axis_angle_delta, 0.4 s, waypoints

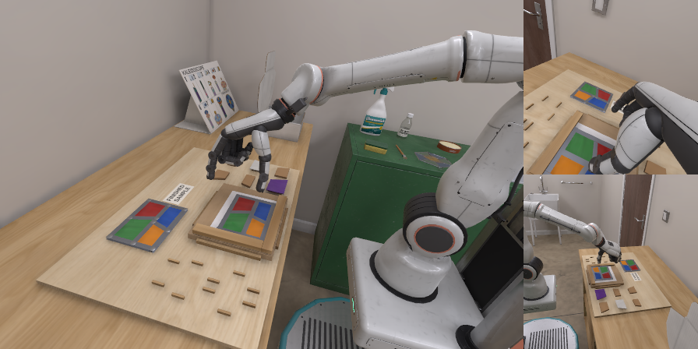R 540 5 134, 2 30 -95, 100 0 2, 76, tips 24 1 177, 21 133 178, 9 62 105, -14 57 94, -30 55 84. Base. Camera 391 541 484, 13 -85 -51, -97 -22 12

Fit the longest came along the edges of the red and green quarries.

position: -0.3 0.9 2.6; rotation: 0.80 -0.60 0.01 17.2; gripper: 9.9; thumb: -0.3 -1.6 -0.1; index: 0.0 1.5 -0.2; middle: 0.0 0.0 0.0; ring: 0.0 0.1 -0.1; little: 0.1 0.0 0.0
base: 0.0 0.0 0.0
